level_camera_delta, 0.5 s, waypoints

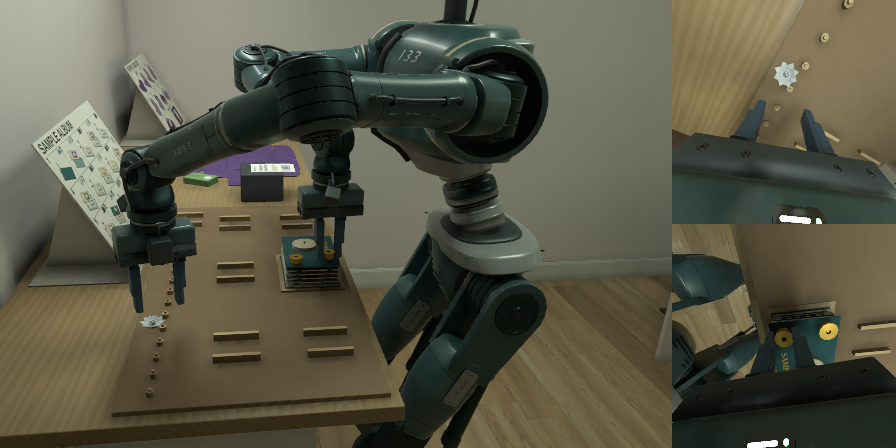R 2 449 1025, 0 100 0, -96 0 -27, 22. L -255 452 829, 0 100 0, 88 0 47, 50. Base. Camera 527, 1 36 93, 100 -3 0

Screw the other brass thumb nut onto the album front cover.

R500506500500558500492 L500500500 B500500500
